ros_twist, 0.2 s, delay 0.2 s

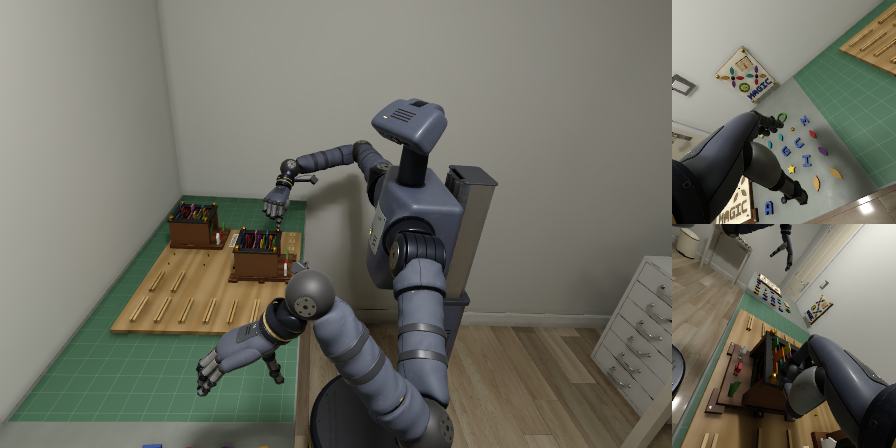R 413 -266 158, 9 30 -95, 25 92 31, 0, tips 21 45 81, 17 48 125, 6 44 74, -10 40 66, -22 39 59. L 403 456 246, 0 0 -100, -100 0 0, 96, tips 15 12 123, 21 -106 124, 4 -106 125, -13 -107 122, -28 -104 102. Base. Camera 305 902 784, -7 -88 -46, -100 4 7

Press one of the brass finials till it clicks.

right_twist: {linear: {x: 0.003, y: 0.001, z: 0.083}, angular: {x: 0.00, y: 0.00, z: 0.00}}
right_gripper: {position: 0.000}
right_thumb: {thumb_x: 0.000, thumb_y: 0.000, thumb_z: 0.000}
right_index: {index_x: 0.000, index_y: 0.000, index_z: 0.000}
right_middle: {middle_x: 0.000, middle_y: 0.000, middle_z: 0.000}
right_ring: {ring_x: 0.000, ring_y: 0.000, ring_z: 0.000}
right_little: {little_x: 0.000, little_y: 0.000, little_z: 0.000}
left_twist: {linear: {x: 0.000, y: 0.000, z: 0.000}, angular: {x: 0.00, y: 0.00, z: 0.00}}
left_gripper: {position: 0.096}
left_thumb: {thumb_x: 0.000, thumb_y: 0.000, thumb_z: 0.000}
left_index: {index_x: 0.000, index_y: 0.000, index_z: 0.000}
left_middle: {middle_x: 0.000, middle_y: 0.000, middle_z: 0.000}
left_ring: {ring_x: 0.000, ring_y: 0.000, ring_z: 0.000}
left_little: {little_x: 0.000, little_y: 0.000, little_z: 0.000}
cmd_vel: {linear: {x: 0.000, y: 0.000}, angular: {z: 0.00}}
